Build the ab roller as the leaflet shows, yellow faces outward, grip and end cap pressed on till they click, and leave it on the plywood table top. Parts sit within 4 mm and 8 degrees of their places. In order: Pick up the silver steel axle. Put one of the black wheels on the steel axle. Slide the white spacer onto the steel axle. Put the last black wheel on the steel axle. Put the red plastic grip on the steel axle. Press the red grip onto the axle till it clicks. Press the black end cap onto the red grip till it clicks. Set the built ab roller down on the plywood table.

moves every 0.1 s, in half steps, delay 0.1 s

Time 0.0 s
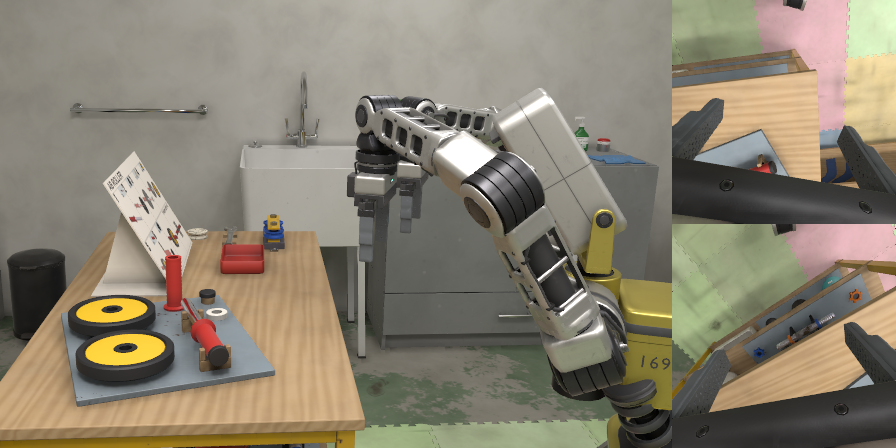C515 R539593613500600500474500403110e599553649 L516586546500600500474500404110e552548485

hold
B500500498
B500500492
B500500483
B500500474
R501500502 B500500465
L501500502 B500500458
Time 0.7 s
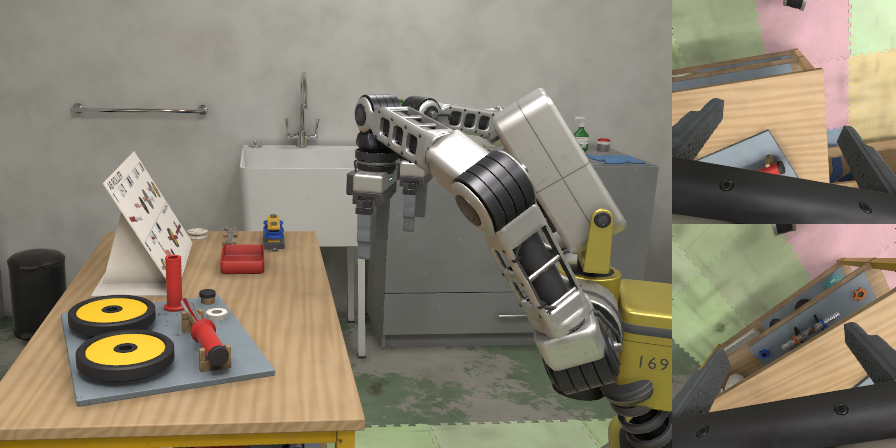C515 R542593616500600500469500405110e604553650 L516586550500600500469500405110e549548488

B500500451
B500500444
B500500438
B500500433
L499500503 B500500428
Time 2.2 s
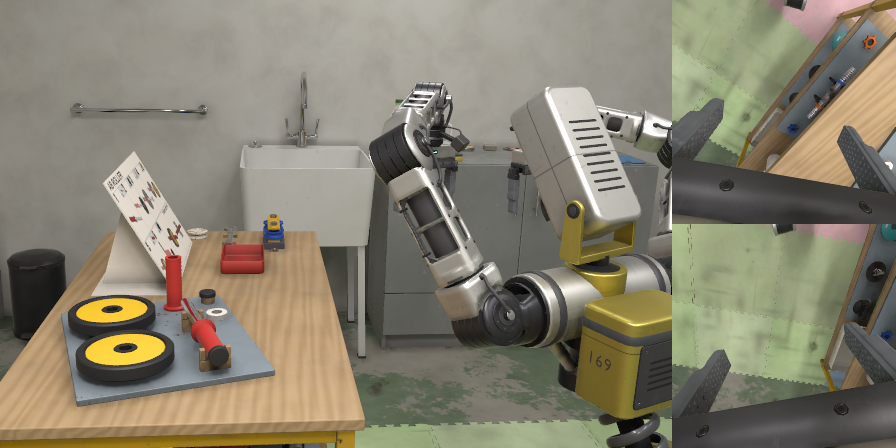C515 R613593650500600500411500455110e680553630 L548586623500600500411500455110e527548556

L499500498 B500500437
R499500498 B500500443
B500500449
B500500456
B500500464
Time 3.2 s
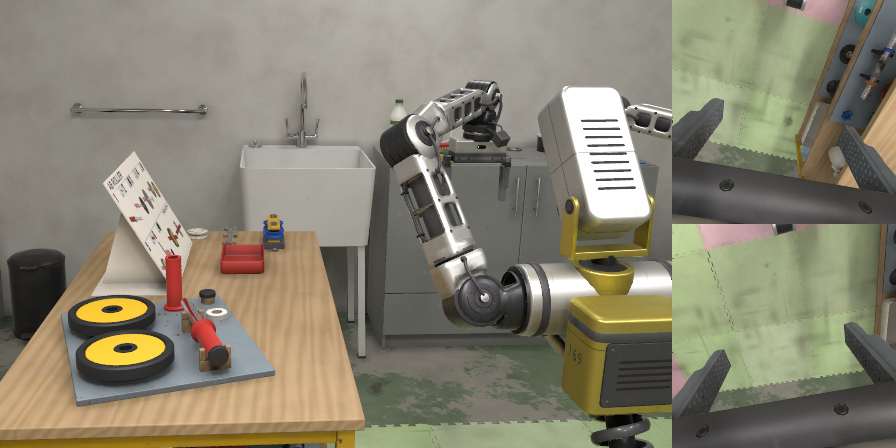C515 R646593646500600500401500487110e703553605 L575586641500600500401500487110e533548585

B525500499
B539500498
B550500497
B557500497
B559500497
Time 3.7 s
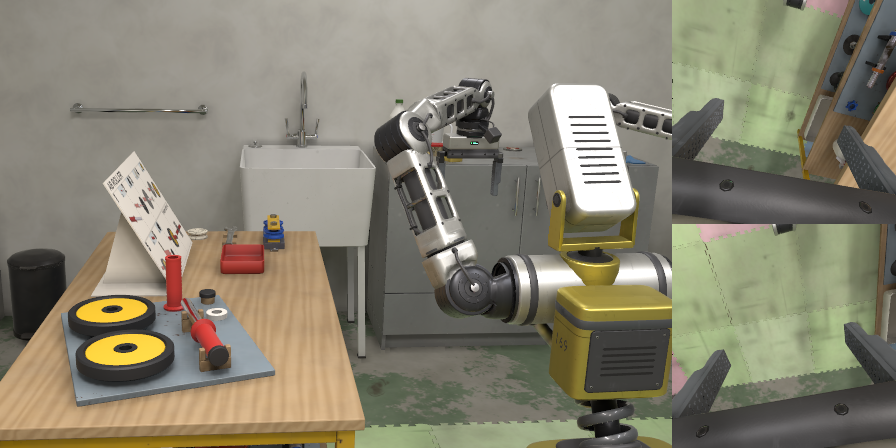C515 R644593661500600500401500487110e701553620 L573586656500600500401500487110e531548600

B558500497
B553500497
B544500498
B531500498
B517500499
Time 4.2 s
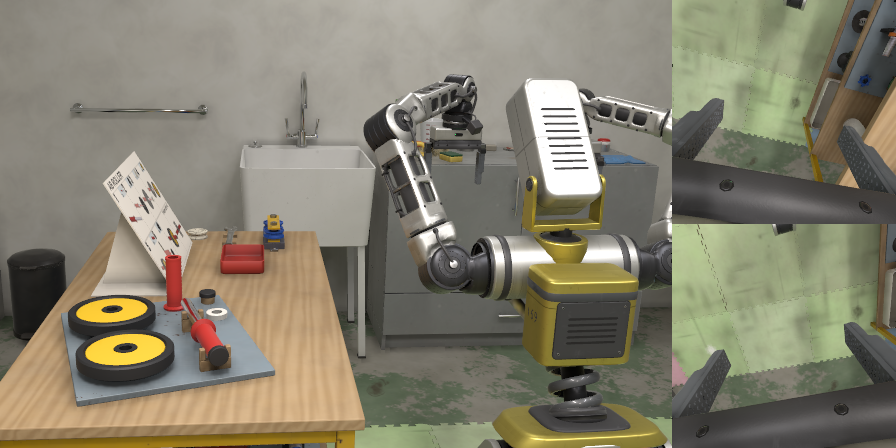C515 R641593693500600500401500488110e698553651 L570586689500600500401500488110e528548634

B505500501
B500499505
B500500511
B501500518
B502500525
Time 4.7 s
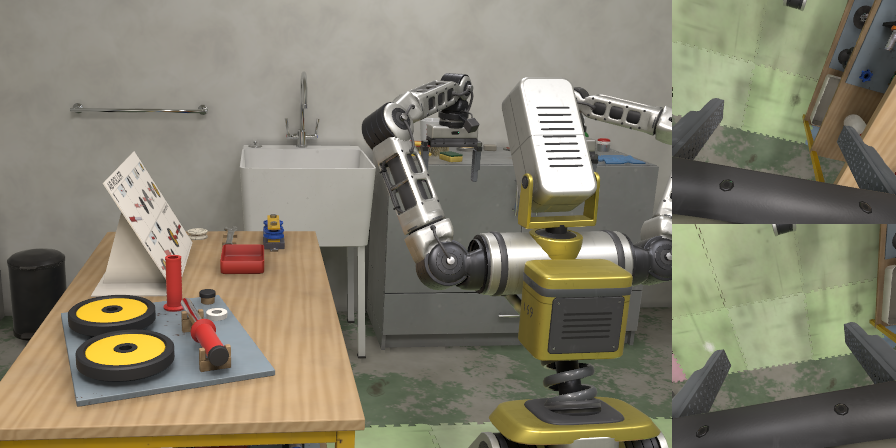C515 R639593696500600500401500486110e696553655 L569586690500600500401500486110e526548633

R497500499 L499500498 B503500531
B504500537
B505500542
B505500548
B505500553
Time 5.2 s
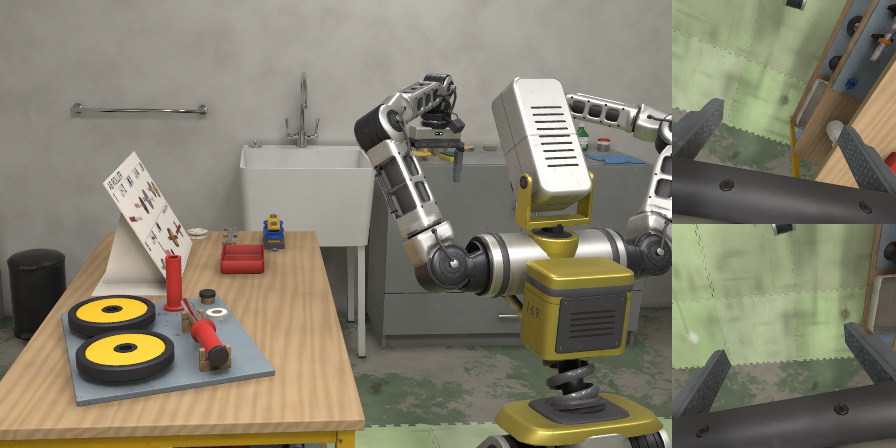C515 R627593700500600500403500475110e689553666 L558586686500600500403500475110e523548625

B505500558
B506501562
B506501566
L497500499 B506500570
B506500574
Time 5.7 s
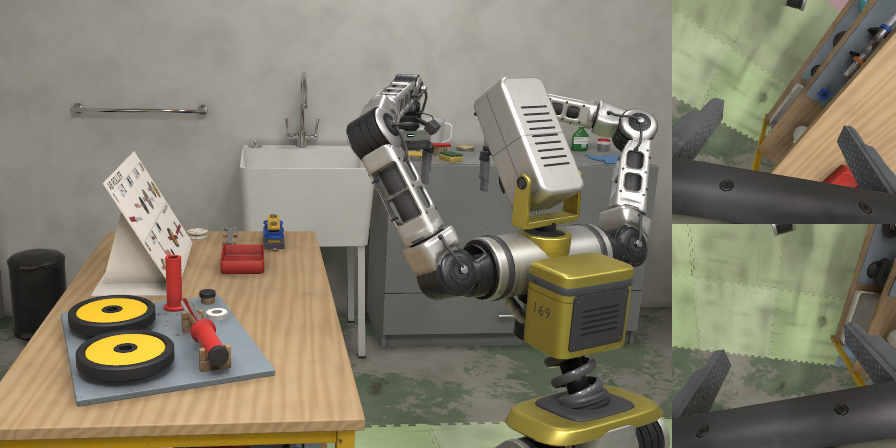C515 R600593704500600500413500451110e666553688 L536586673500600500413500451110e518548603

R500500500 B507500577
R497500499 B508501579
B508501581
B507501583
B507500584
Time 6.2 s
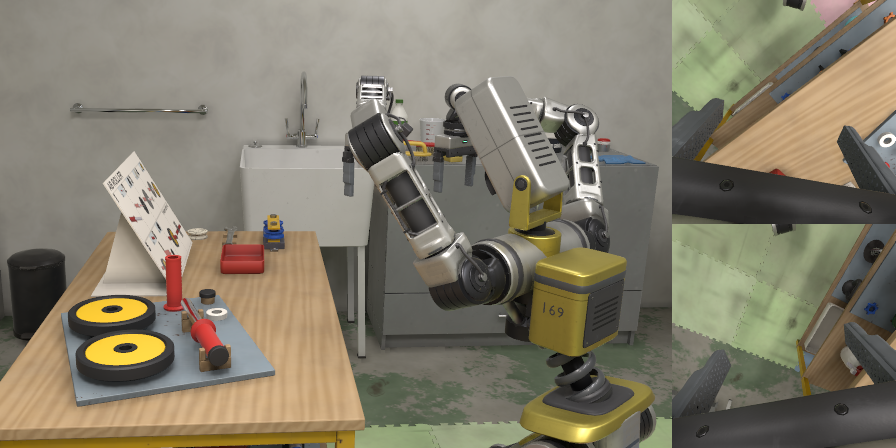C515 R568593700500600500431500427110e635553704 L516586651500600500431500428110e520548578

B507500584
B508501584
B508501584
B507501583
B507500581
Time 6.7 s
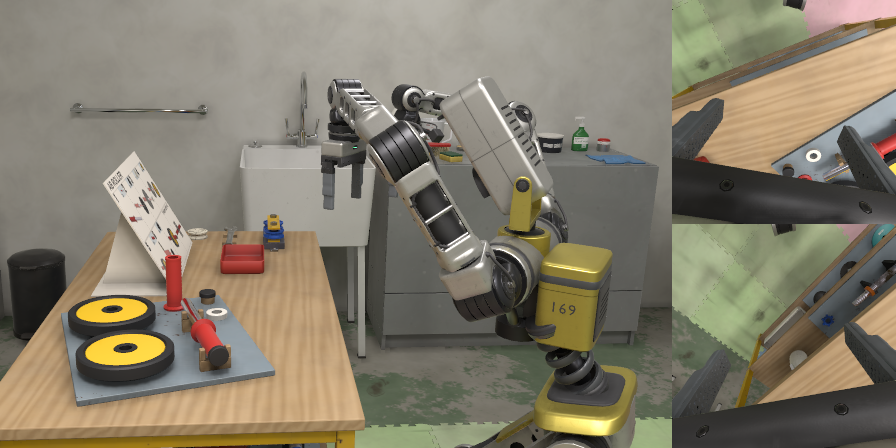C515 R540593686500600500455500411110e606553710 L504586625500600500455500411110e527548559

B507500579
B507500577
B507501574
B507501571
B506500567
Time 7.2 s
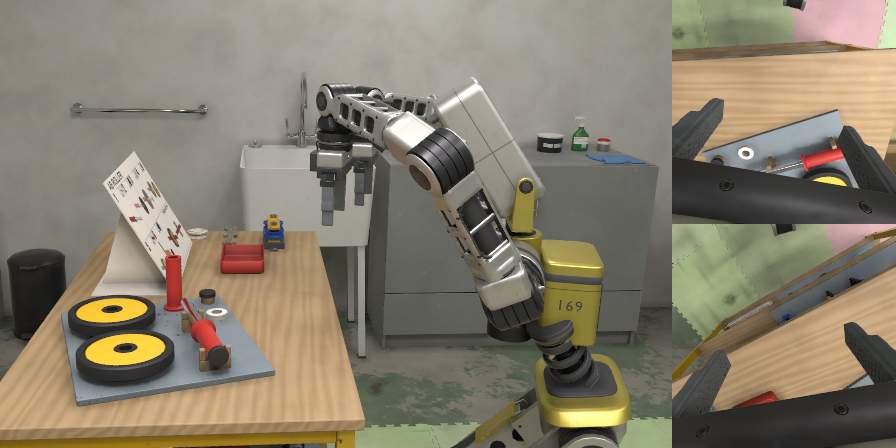C515 R514593663500600500486500401110e566553706 L501586593500600500486500401110e545548536

B505500563
R501500502 B505500558
B505501554
B505500549
B504500543
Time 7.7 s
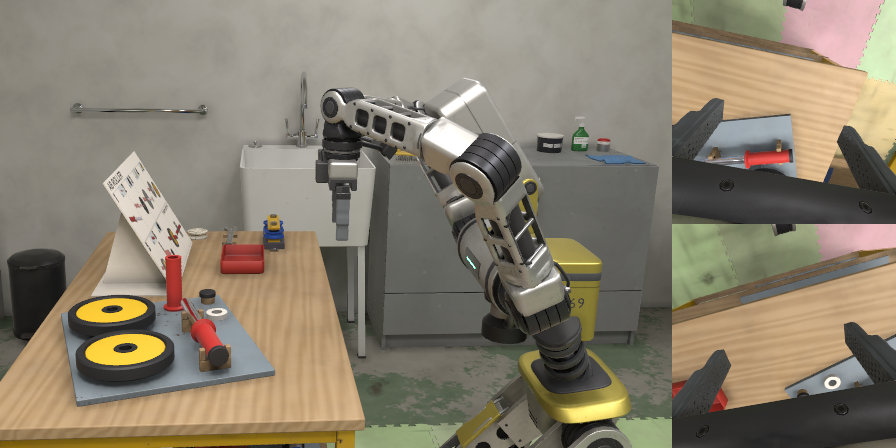C515 R503593644500600500507500400110e547553698 L503586573500600500507500400110e557548528

R501500502 B503500537
L501500502 B502500531
B502500525
L499500503 B502500518
B501500512
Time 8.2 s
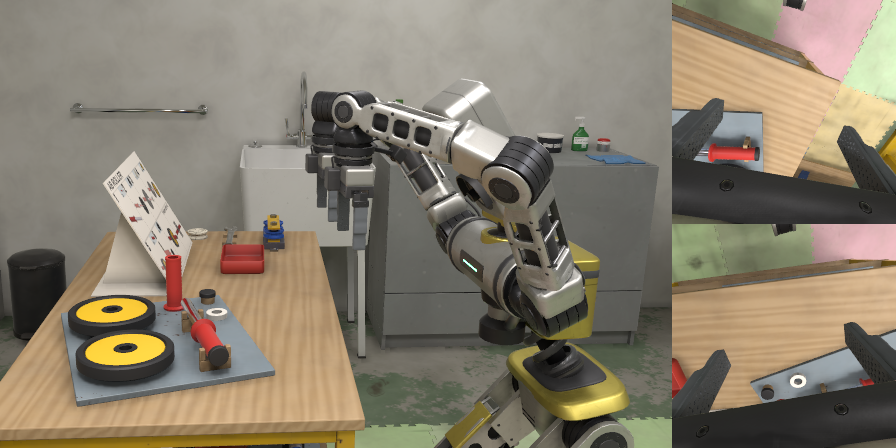C515 R497593631500600500520500402110e534553691 L508586561500600500520500402110e567548523

R499500503 L498500501 B501500506
hold
hold
hold
R481508503502500511460 L477504491501490502460
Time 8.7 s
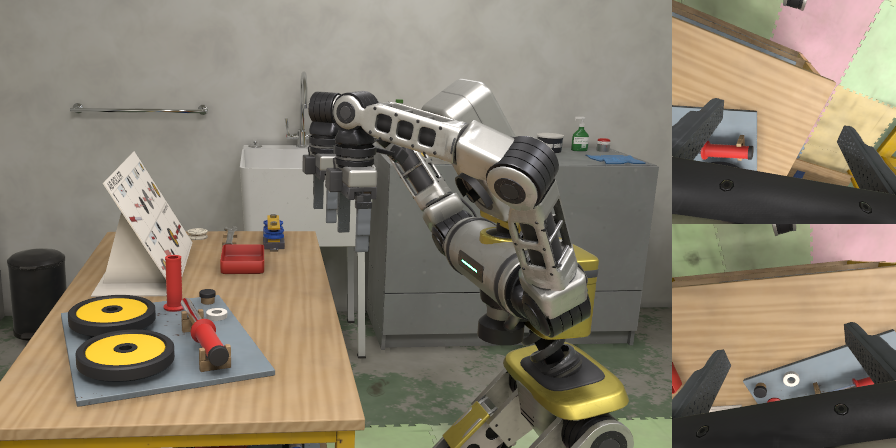C515 R496593629500600500522500403110e532553690 L508586559500600500522500403110e568548523

R457516505505500521460 L450508483502480503460
R441522506505500528460e488512508 L432514478502472503460
R434524506499502534500e485520517 L426514480503468505500
R433524504493504536500e482530527 L427516485504466507500
R435520503489504537500e484532530 L429518488504466507500
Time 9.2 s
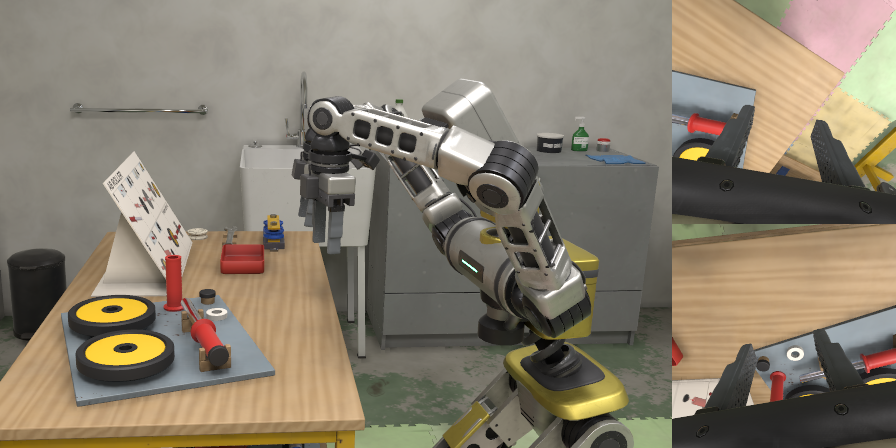C515 R485597630480598502521506402056e530556691 L495589555497600502541503409056e560551525

R438518501482506534500e494526533 L431518491506466505500e453526513
R440516500477508530500 L435518496506464505500
R442516500475510527500 L440520500506464505500
R447516500472510524500 L443520502506466505500
R450514498469510519500 L446518505506466505500
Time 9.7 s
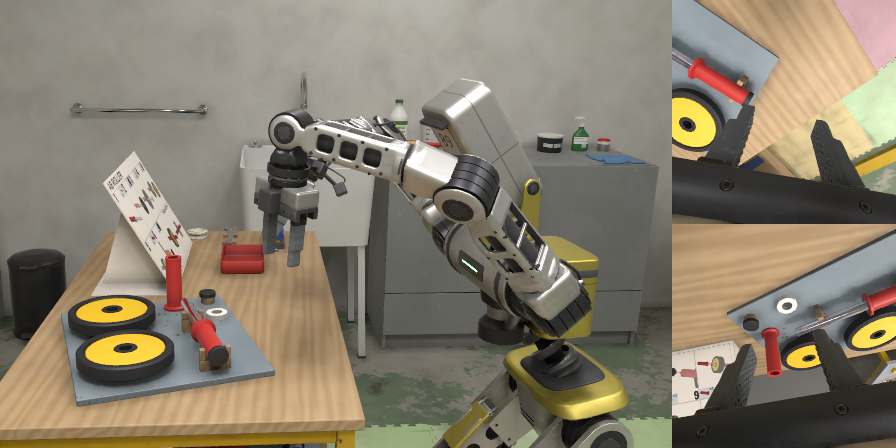C515 R468602630451587489514495401056e528563700 L477594553491599505568510428056e548557530

R452512497467512515500 L447520507506466505500e461532521
R454510500467512512500 L449522510508466504500e463534520
R456510499466512511500 L453522513509466503500
R458510499464514508500 L456522518508466504500
R460510498465514505500 L459524521508466504500
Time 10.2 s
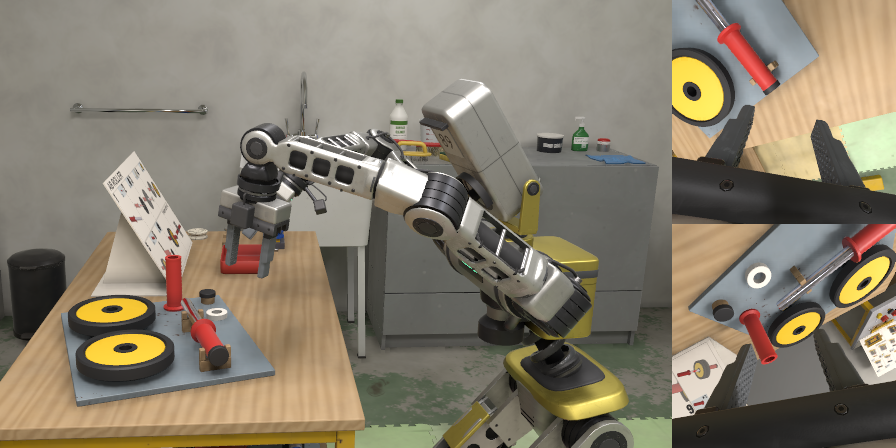C515 R455605630438572470505466406056e526572707 L463599555486599509587517454056e538565537

R463506499465514502500e496520512 L462524523509466503500
R463506499466514499500e497518509 L465524526509466503500
R466506499466514499500e493520507 L467526530511466502500
R467508498466516496500e493520507 L469528533511466502500
R468506500465516495500e492518503 L473530535511466502500
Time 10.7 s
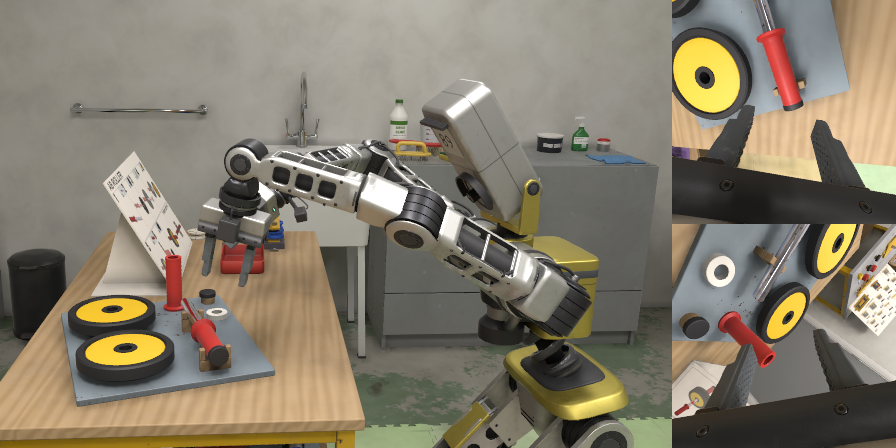C515 R443608629432558456493435424056e524579711 L451607563479597512597522490056e531573546

R470506499467516494500 L475530538511466502500
R471508500468518493500 L479534543511468502500
R473506499468518493500 L483536546511468502500
R473506499468518493500 L487538545511470502500
R476508500468518493500 L490540543510474500500e496510498
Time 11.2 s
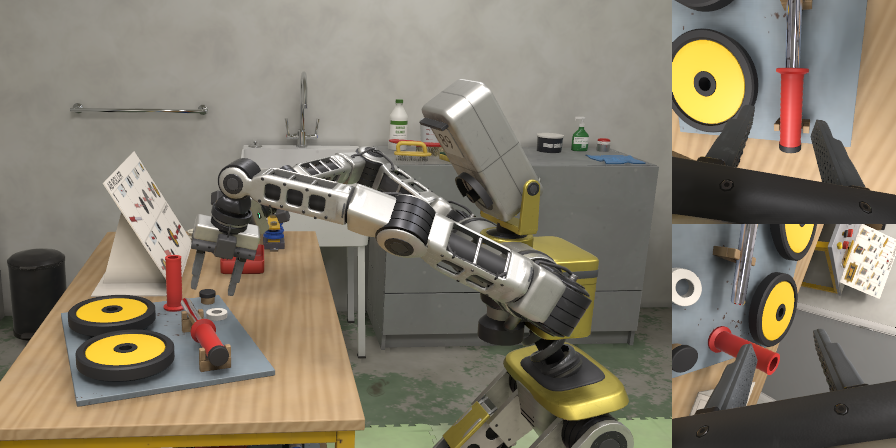C515 R436610629428550451478418448056e522583711 L446615573474595515595523520056e529577549

R477510499471518493500 L493538532507480500500e493518493
R481510501474518491500 L495534521506488501500
R486514500480514492500 L497520509
R492516498488508496500 L499506503
R497512499494504499500 L500500500500500500500
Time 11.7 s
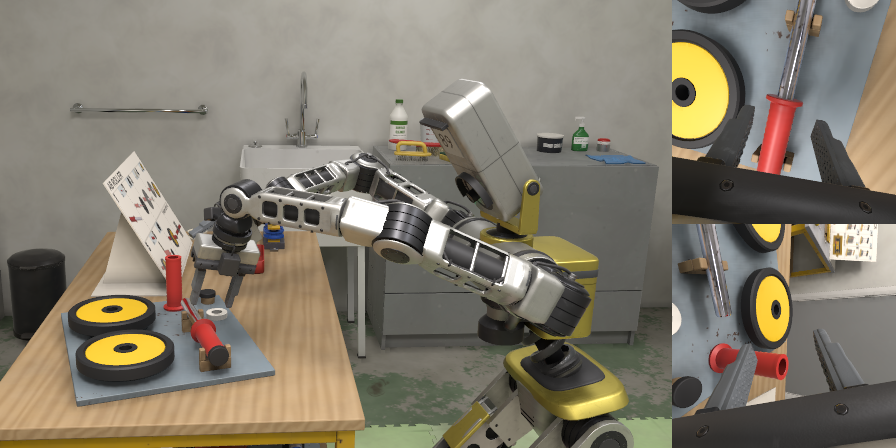C515 R430613629424543452465410476056e519587710 L444624581471594516591522536056e528579548

R500504500497502499500
hold
hold
L496522498
L492546496
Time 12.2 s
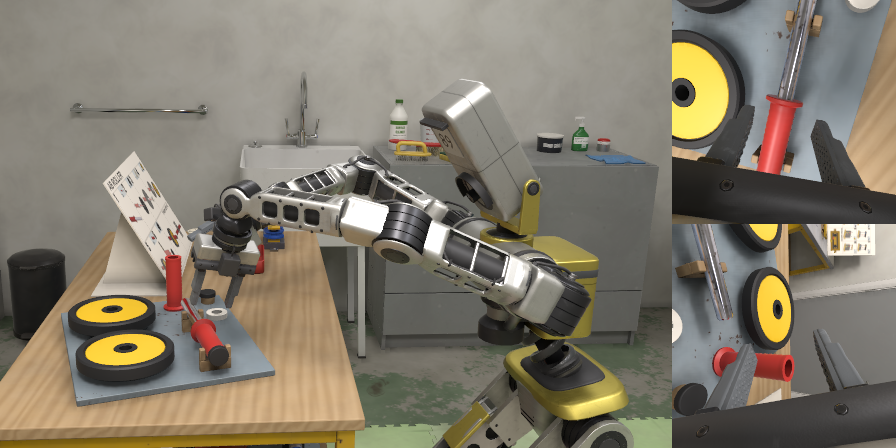C515 R430614629423542452464409478056e519587710 L444624581471594516591522536056e528579548

L489560495
L489560495
L491552497
L491538497
L494520499
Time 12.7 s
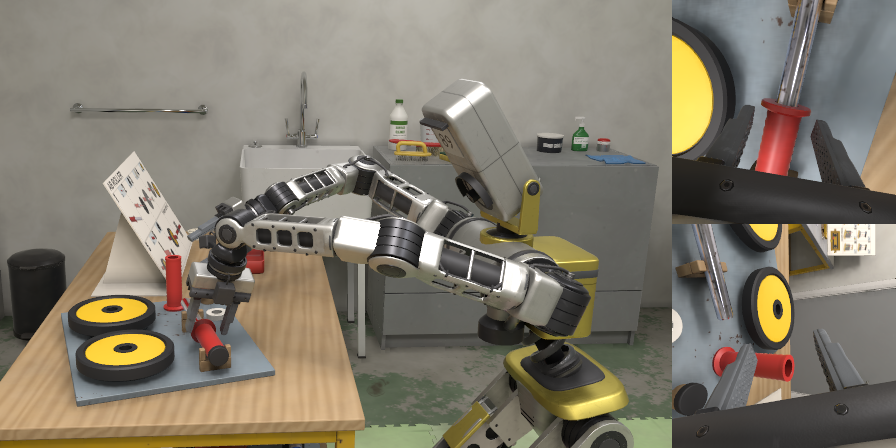C515 R430614629423542452464409478056e519587710 L442639580471594516591521536056e525587547

hold
hold
L502500499500500500460
L500500500500500500460
L500500500500500500460
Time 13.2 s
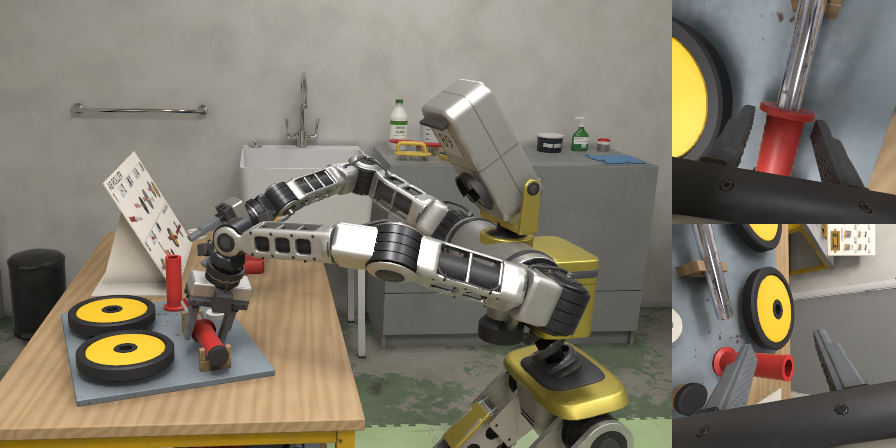C515 R430614629423542452464409478056e519587710 L441641580471594516591522536041e525587547

hold
L500496500
L500472500
L502442499501500502500
L513420494507504507500
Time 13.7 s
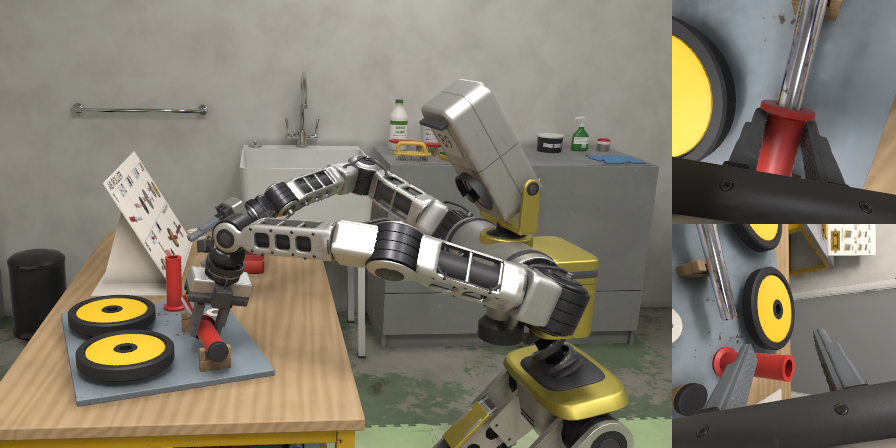C515 R430614629423542452464409478056e519587710 L441637580471594516591522536033e525587547

L525416488513510513500
L538434484518516516500e549440411
L544458487523518520500
L547476487526518521500
R500500500 L547480490528518517500
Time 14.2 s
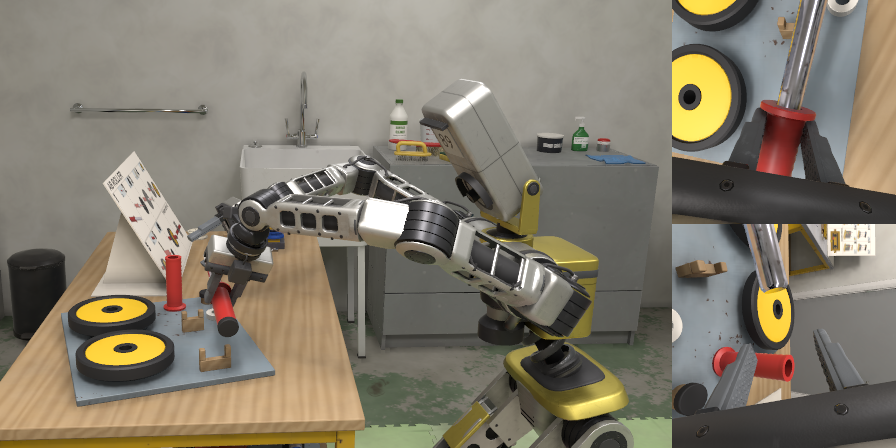C515 R430614629423542452464409478056e519587710 L451620576460584537591531529033e538573524

L547482495530518516500
L547486497531516513500
L545488499534516511500
L543490500534516508500
L543492500533514506500
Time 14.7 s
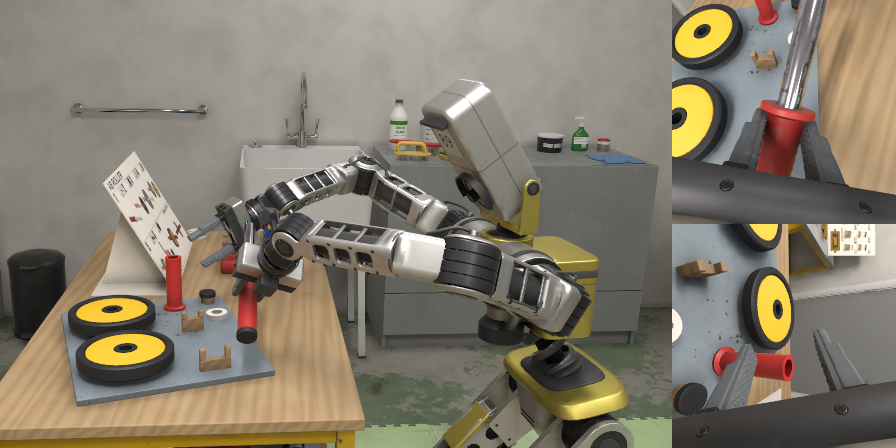C515 R430614629423542452464409478056e519587710 L463617575458565563591534525033e547579506

L543492502535514505500
L542492505536514502500
L541492506537514501500
L540492509536514500500
R499500496 L538494510535512498500
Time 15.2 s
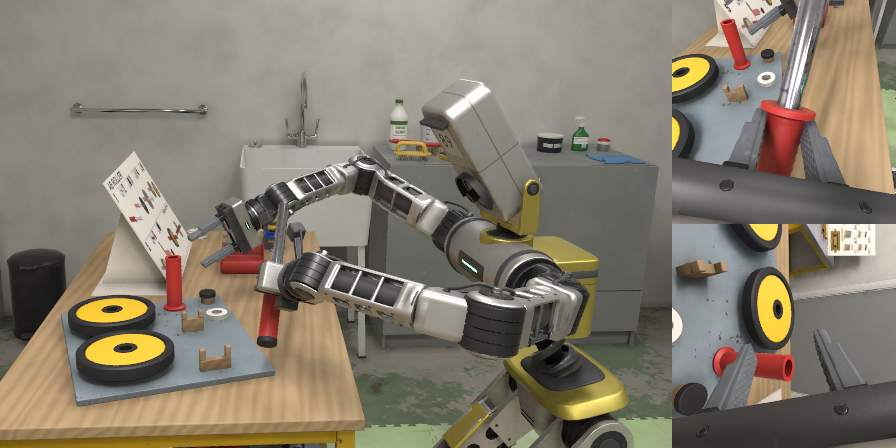C515 R430614629423542452464409478056e519587710 L474615576466538586592530524033e554596493

R502506474 L538494513535512495500
R503514447 L536494514537512494500e511552488
R503520423e480496477 L535494515537512494500e510550493
R506522409e458498439 L534496518536510492500
R506526402e454504429 L532496522535510491500
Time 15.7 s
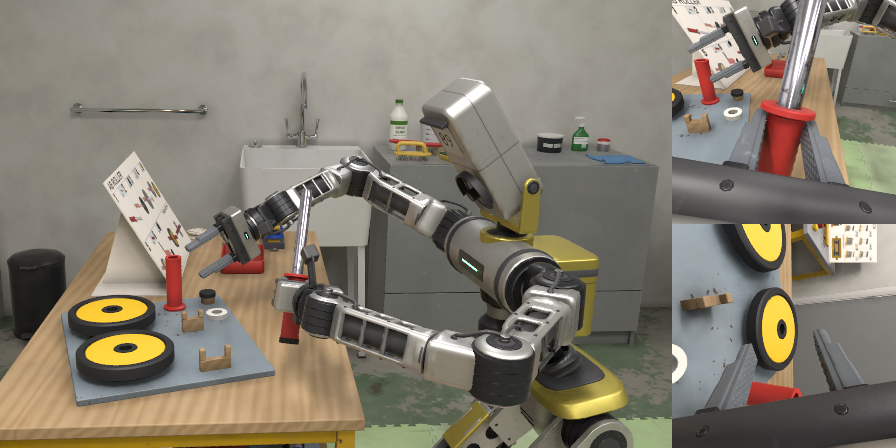C515 R431618613423542452464409478056e512587700 L485613581478505597596516521033e558614489

R506524402e457504425 L530492523535510491500
R507528403 L526496528535510491500
R507528403 L522496529532508490500
R506530413 L516496523524504493500
R505530426 L511496519517504496500
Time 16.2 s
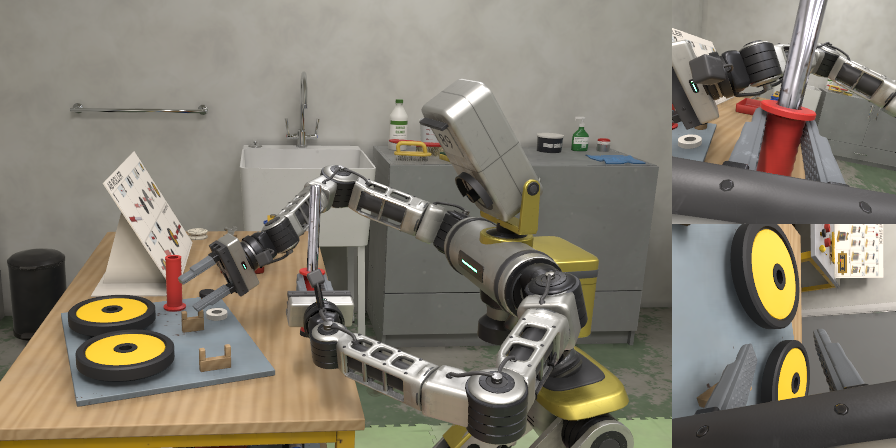C515 R432625589423542452464409478056e503589683 L491612587484479597599503517033e558625491

R503528447 L505498511509502496500
R502526467e491510465
R503514486
R502504496
hold
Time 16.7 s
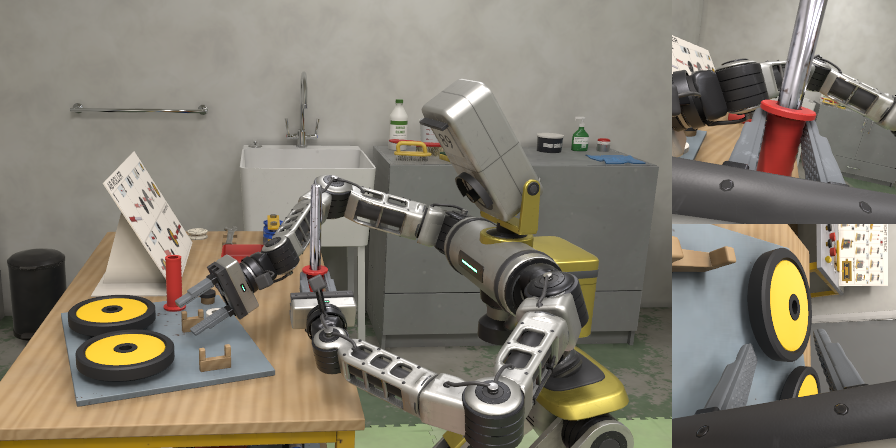C515 R433631579423542452464409478056e499593672 L492612589484474595599500516033e557630492

hold
R492518496
R483534490
R477538484
R473532482
R469522480
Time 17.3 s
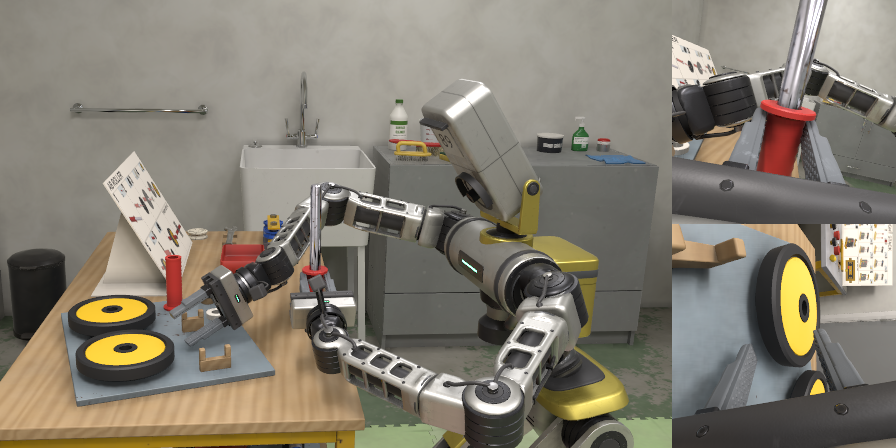C515 R430637577423542452464409478056e498597669 L492612589484474595599500516033e557630492

R467512479
R465506478
R464506479502500499500
R463506477
R463506477
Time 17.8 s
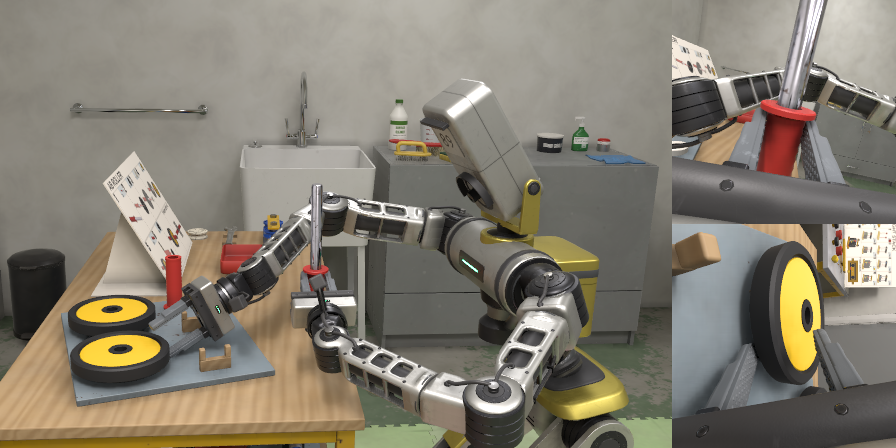C515 R421639571423543452464410477055e497600659 L492612589484474595599500516033e557629492

R462506475
R462506475
R464506479
R468506481
R479506487
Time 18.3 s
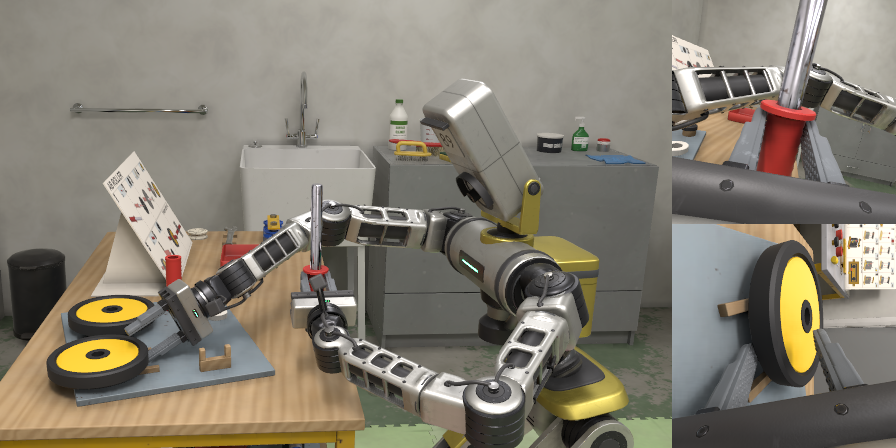C515 R412639566424543452463410477055e498602647 L492612589484474595599500516033e557630492

hold
hold
hold
R496506498498500501460
R496506498498500501460
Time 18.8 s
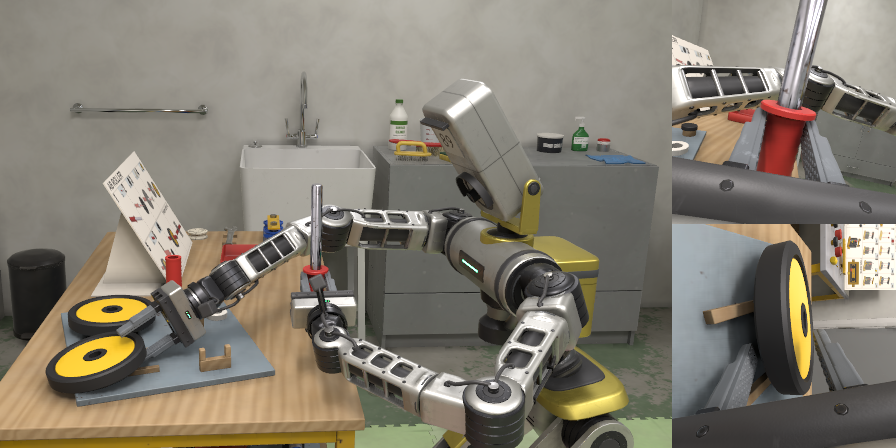C515 R409639564423543452464410477055e499604644 L492612589484474595599500516033e557630492

R496504498500500500460
R500502500501500502490
R503506501503500501490
R508494502503500498490
R511476502505500497490
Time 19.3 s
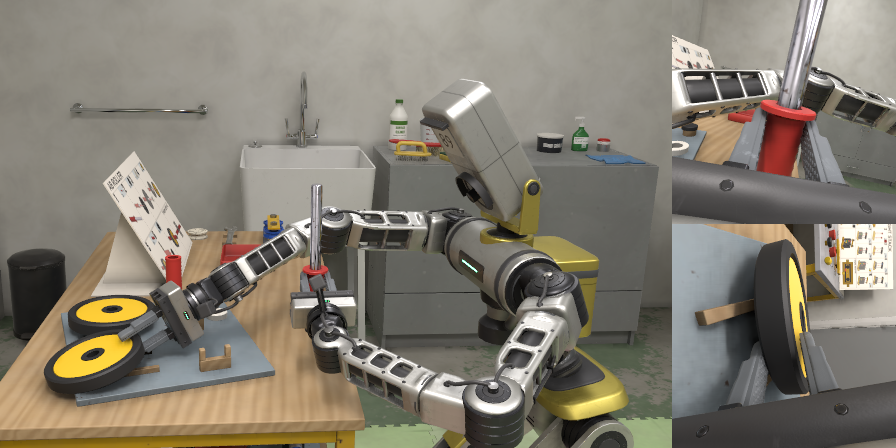C515 R408639564422540452465409479030e499604644 L492612589484474595599500516033e557630492

R514460507
R520450511505498497490e501454523
R524438518503500493490e504444531
R531426525499502488490e507440539
R538414535496506483490
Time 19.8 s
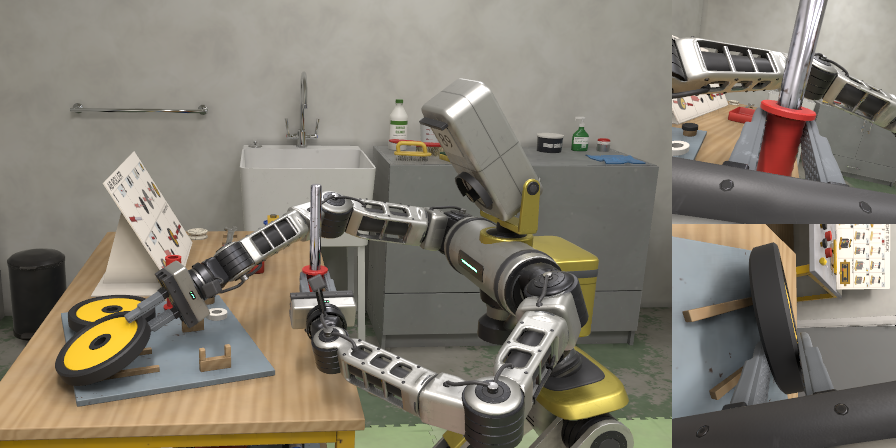C515 R413626567424544453462410478026e499592650 L492612589484474595599500516033e557630492

R545412542493510478490
R550410548491512477500
R551412550490514475500
R552414552491516472500
R552416552491518472500
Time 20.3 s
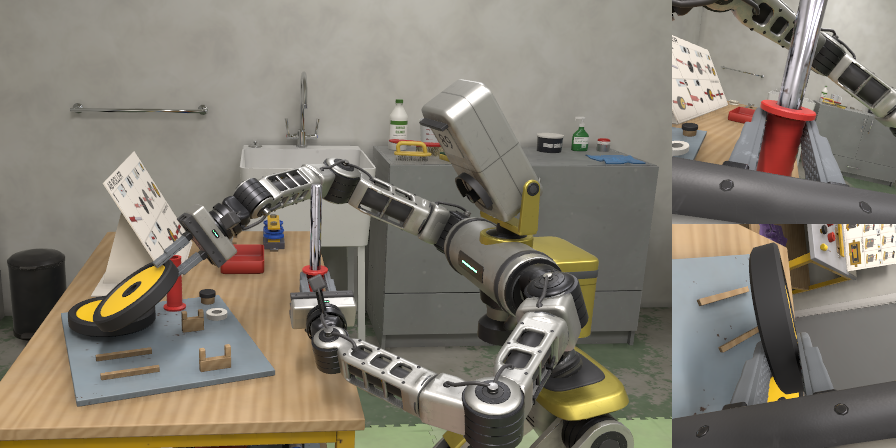C515 R426604579430558458441420489026e504577664 L492612589484474595599500516033e557630492

R555416552488520472500
R556416554488520472500
R554416555488522472500
R553420553488524472500
R555422552486524473500
